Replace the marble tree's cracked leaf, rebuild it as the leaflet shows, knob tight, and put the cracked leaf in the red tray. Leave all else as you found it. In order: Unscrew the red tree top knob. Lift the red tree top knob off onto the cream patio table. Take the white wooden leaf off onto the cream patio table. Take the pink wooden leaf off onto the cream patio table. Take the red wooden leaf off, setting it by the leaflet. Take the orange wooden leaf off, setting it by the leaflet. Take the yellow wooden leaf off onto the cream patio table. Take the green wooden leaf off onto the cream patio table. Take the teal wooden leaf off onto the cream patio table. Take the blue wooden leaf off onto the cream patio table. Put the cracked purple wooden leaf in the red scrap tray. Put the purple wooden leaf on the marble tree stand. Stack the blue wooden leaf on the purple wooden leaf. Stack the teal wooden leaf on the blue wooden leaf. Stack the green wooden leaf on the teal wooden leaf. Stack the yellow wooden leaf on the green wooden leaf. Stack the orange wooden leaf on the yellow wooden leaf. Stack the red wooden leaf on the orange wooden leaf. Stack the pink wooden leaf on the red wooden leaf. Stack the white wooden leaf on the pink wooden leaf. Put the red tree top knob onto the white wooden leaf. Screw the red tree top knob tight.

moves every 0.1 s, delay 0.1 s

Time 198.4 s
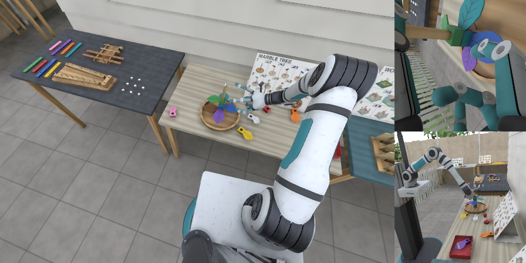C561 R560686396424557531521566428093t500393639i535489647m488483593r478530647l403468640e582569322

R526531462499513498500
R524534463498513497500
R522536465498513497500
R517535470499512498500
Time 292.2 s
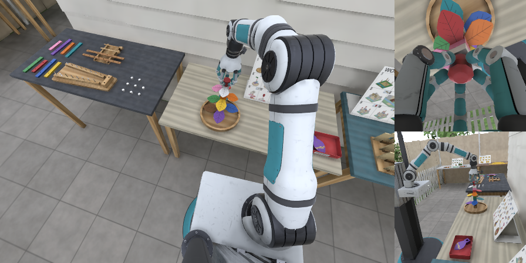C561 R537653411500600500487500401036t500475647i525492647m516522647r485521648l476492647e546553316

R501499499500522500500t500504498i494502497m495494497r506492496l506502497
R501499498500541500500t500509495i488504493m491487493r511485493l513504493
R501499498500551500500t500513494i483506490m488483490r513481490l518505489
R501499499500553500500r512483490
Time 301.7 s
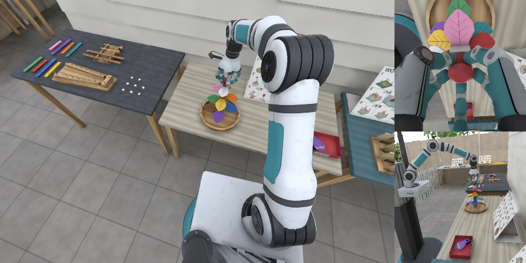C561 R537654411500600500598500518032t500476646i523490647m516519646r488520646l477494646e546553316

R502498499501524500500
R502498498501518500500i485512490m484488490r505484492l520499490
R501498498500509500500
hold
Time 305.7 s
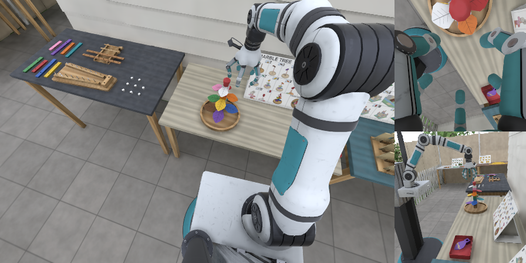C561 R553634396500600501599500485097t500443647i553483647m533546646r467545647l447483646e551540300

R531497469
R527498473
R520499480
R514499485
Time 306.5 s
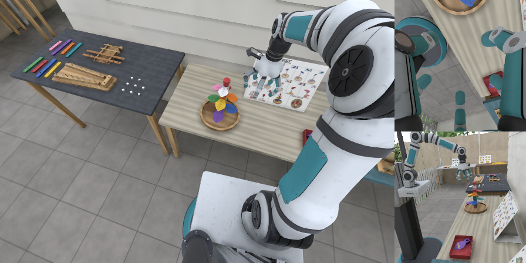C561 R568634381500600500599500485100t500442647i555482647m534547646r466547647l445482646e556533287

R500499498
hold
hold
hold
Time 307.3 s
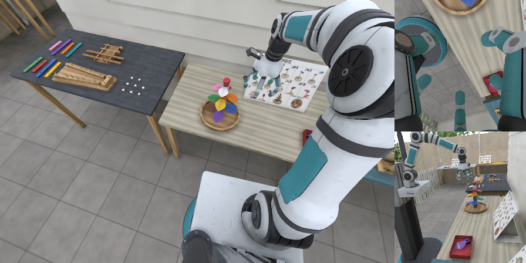C561 R567634381500600500599500485100t500442647i555482647m534547646r466547647l445482646e556533287

hold
hold
hold
hold
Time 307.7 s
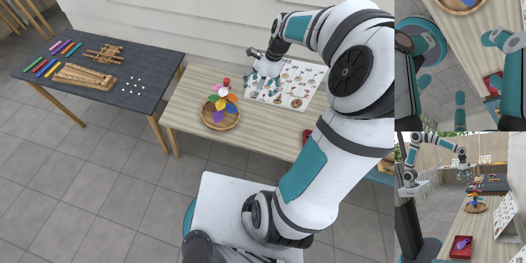C561 R567634381500600500599500485100t500442647i555482647m534547646r466547647l445482646e556533287

done
